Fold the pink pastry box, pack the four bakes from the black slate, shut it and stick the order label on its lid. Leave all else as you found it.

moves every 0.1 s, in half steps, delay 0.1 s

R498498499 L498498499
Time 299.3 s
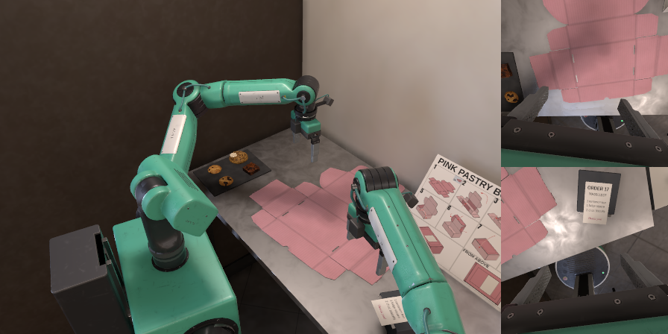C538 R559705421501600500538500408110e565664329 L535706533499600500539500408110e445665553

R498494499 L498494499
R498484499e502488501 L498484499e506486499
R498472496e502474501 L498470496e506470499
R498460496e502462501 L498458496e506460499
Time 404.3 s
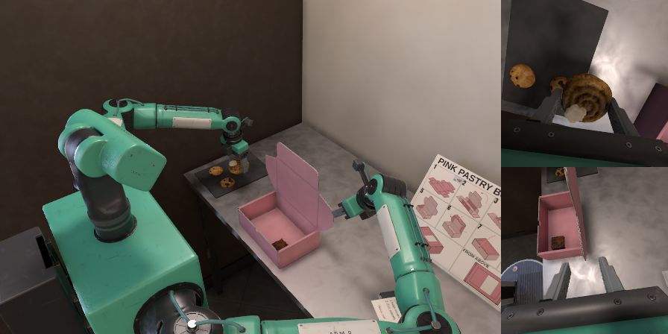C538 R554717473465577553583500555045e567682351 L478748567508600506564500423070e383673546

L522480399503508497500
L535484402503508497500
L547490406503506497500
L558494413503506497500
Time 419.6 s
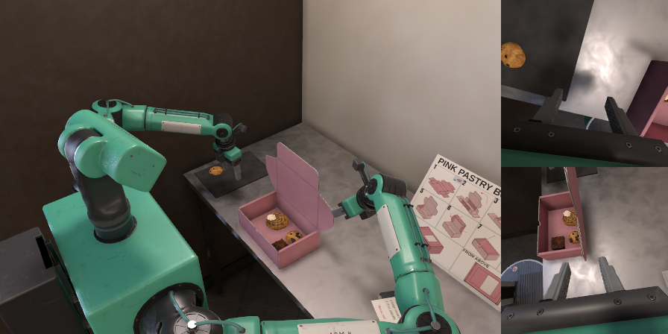C538 R554717473465577554583500555045e567682351 L469748565507600505565499424067e375672545

L447520591498490506500
L448520590499490504500
L447520588499490504500
L454516576499492504500
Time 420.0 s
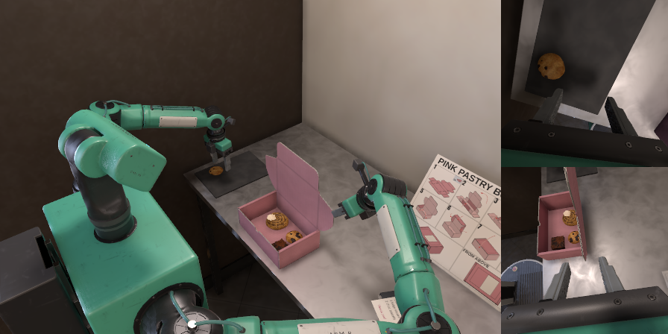C538 R554717473465577553583500555045e567682351 L458754586503600502570499429067e375674545

L468510554497494503500
L483504530
L492500509
hold
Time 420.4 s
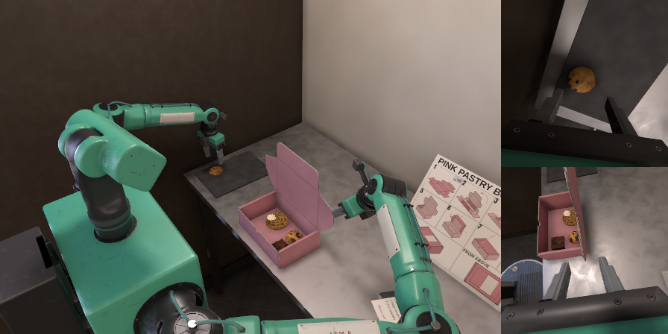C538 R554717473465577553583500555045e567682351 L452756597502600501573499431067e376675545

hold
hold
L500510500500500500508
L499522502
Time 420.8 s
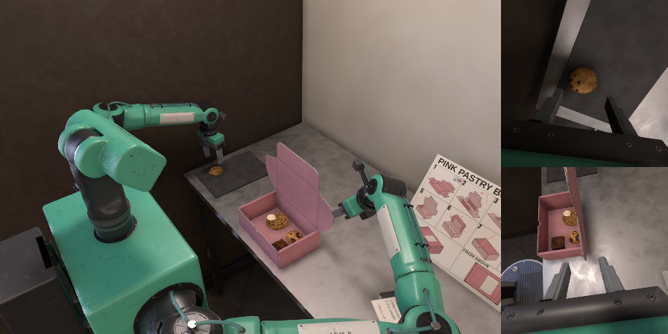C538 R554717473465577553583500555045e567682351 L452756597502600501573500431069e377675545

L498536499
L498546499e525508505
L498548499e523512504
L500542497e523514504
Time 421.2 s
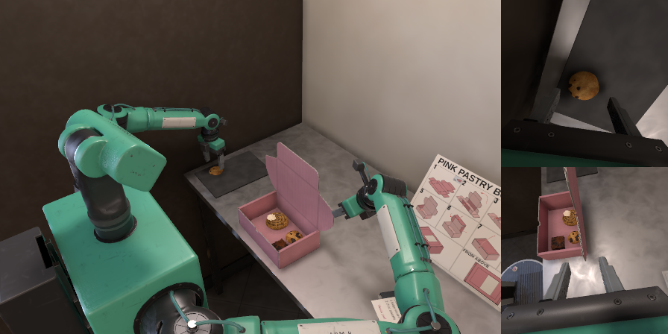C538 R554717473465577553583500555045e567682351 L451766598501600501573500431075e380677546

L498536496e519516503
L498526499
L498514499
L500506497
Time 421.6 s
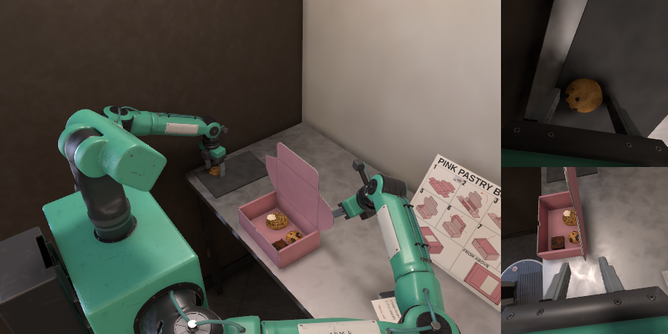C538 R554717473465577553583500555045e567682351 L451773598502600501573499431075e382679546

hold
hold
L500506497502500501497
hold
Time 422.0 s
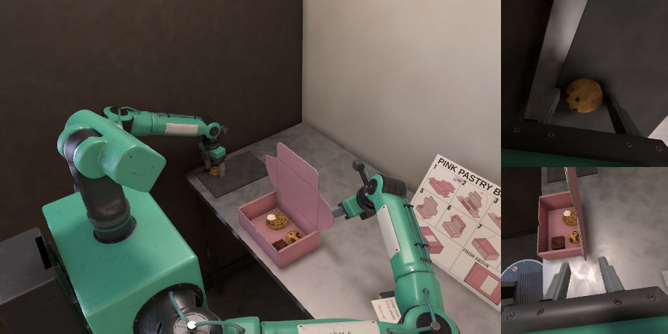C538 R554717473465577554583500555045e567682351 L451773598502600501573499431075e382679546

L498506499502500501497
L497506500502498501497
L497506500502498501497
L497506500502500501497
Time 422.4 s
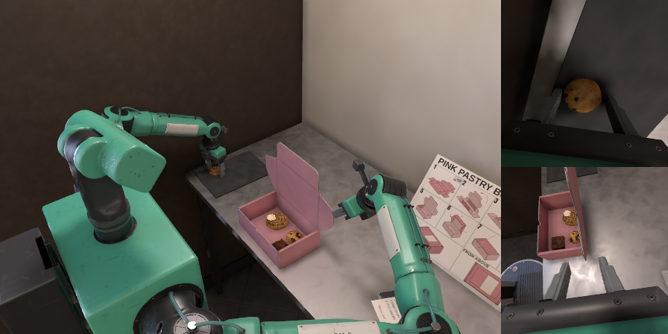C538 R554717473465577554583500555045e567682351 L452773598502600501573499432069e382679546

hold
L497506500502500501497
hold
L497506497502500501497
